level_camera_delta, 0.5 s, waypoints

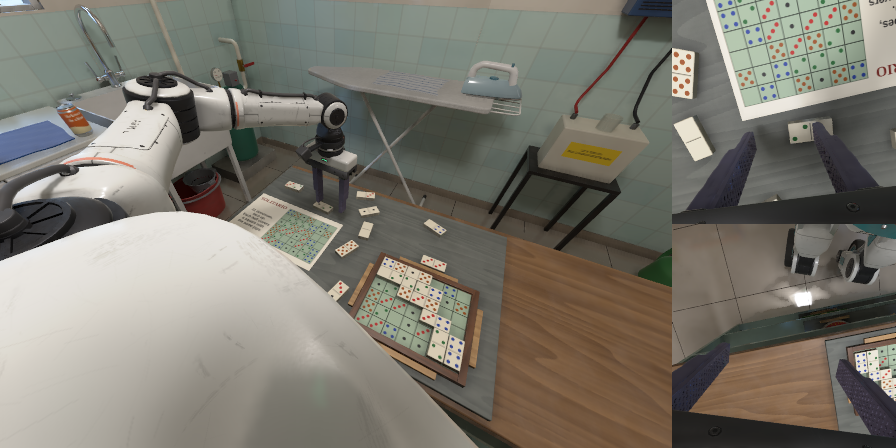R 314 264 -56, 0 100 0, -66 0 75, 128. L -15 473 543, -1 100 0, -83 -1 56, 68. Base. Head 49 46. Camera 535, 0 72 69, 100 0 0

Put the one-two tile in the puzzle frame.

R500500500 L475503527501501499500 B500500500 E499500
